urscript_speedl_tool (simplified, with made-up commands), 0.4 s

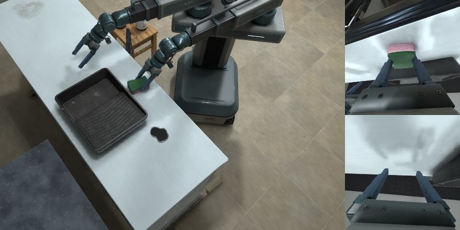R -399 1066 862, -65 67 -36, 48 0 -88, 80. L -95 1098 752, -54 80 -26, 44 0 -90, 51. Camera 1921, 5 88 47, 100 -6 0

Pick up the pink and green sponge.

right: speedl(in_tool([0.000, 0.000, 0.000, 0.00, 0.00, 0.00]), a=5)
right: rq_move(0)
left: speedl(in_tool([-0.024, 0.070, -0.054, 0.01, -0.37, 0.00]), a=5)
left: rq_move(99)
